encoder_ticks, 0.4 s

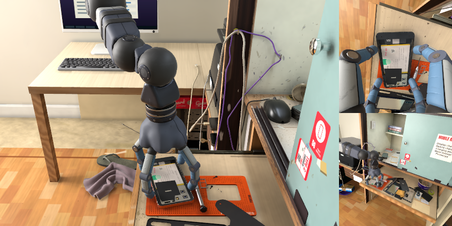R joints -49 1 81 -25 -81 -10, 162 255 24, -4 5 -100, 11 99 5, 108, tips 0 -62 147, 62 0 147, 0 62 147, -61 0 147. Torso joints 412. Base. Camera 669 509 488, -79 -38 -48, -44 90 0
1494,2064,2974,1764,1124,1929,108,0,-62,147,62,0,147,0,62,147,-61,0,147,412,0,0,2048

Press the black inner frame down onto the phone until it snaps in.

1403,2059,2990,2013,1096,1766,108,0,-62,147,61,1,147,0,62,147,-61,-1,147,412,0,0,2048
